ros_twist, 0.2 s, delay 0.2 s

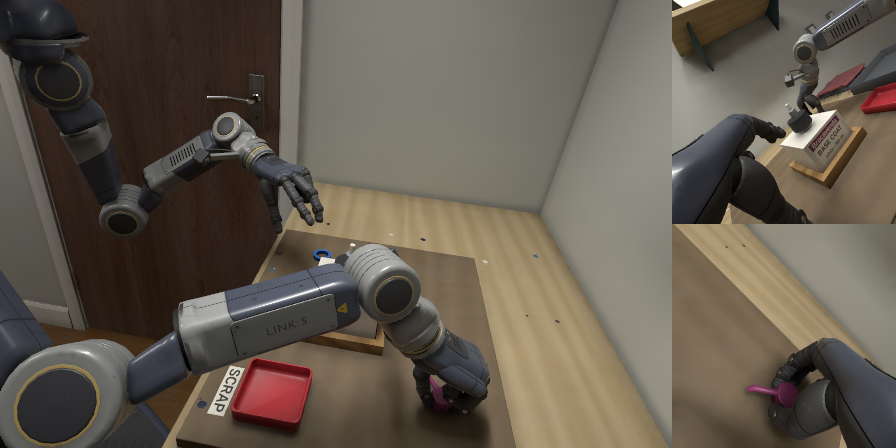R 710 -212 33, 0 0 -100, 100 -3 0, 15, tips 15 30 124, 24 59 125, 6 62 125, -10 43 56, -22 42 51. L 504 96 125, 38 -43 -82, -54 62 -57, 96, tips 15 12 123, 24 -104 125, 6 -106 125, -10 -40 66, -21 -39 60. Base. Camera 500 -583 514, 10 86 -49, 99 -7 8

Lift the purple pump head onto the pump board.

right_twist: {linear: {x: 0.000, y: 0.000, z: 0.000}, angular: {x: 0.00, y: 0.00, z: 0.00}}
right_gripper: {position: 0.016}
right_thumb: {thumb_x: 0.005, thumb_y: -0.041, thumb_z: 0.010}
right_index: {index_x: 0.002, index_y: 0.023, index_z: 0.004}
right_middle: {middle_x: 0.000, middle_y: 0.030, middle_z: 0.012}
right_ring: {ring_x: 0.000, ring_y: 0.000, ring_z: 0.000}
right_little: {little_x: 0.000, little_y: 0.000, little_z: 0.000}
left_twist: {linear: {x: 0.000, y: 0.000, z: 0.000}, angular: {x: 0.00, y: 0.00, z: 0.00}}
left_gripper: {position: 0.096}
left_thumb: {thumb_x: 0.000, thumb_y: 0.000, thumb_z: 0.000}
left_index: {index_x: 0.000, index_y: 0.000, index_z: 0.000}
left_middle: {middle_x: 0.000, middle_y: 0.000, middle_z: 0.000}
left_ring: {ring_x: 0.000, ring_y: 0.000, ring_z: 0.000}
left_little: {little_x: 0.000, little_y: 0.000, little_z: 0.000}
cmd_vel: {linear: {x: 0.000, y: 0.000}, angular: {z: 0.00}}
